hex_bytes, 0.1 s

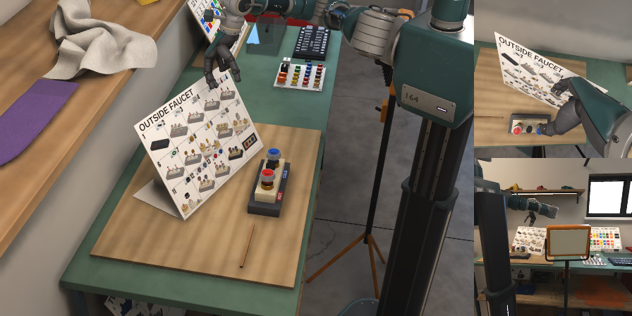R -34 818 1431, 27 84 -46, -72 49 49, 77, tips 15 1 125, 24 92 125, 6 92 125, -10 40 66, -21 39 59. Base. Camera 1152, 0 60 80, 100 0 0

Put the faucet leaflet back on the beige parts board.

7E97D2813800800800345800800800800800800800800800800800800800800800800800800
